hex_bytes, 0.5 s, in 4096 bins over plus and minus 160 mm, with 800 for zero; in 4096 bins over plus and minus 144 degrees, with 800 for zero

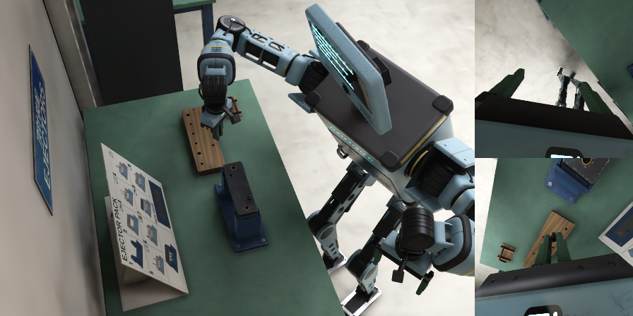R -83 1332 1198, 0 100 1, -53 1 -85, 11. L 373 1232 643, 1 100 0, -74 1 67, 110. Base. Camera 1510, -1 77 64, 100 1 0

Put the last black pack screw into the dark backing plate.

C08C0D6918047FD5C5FFF800800800800800800000800800800
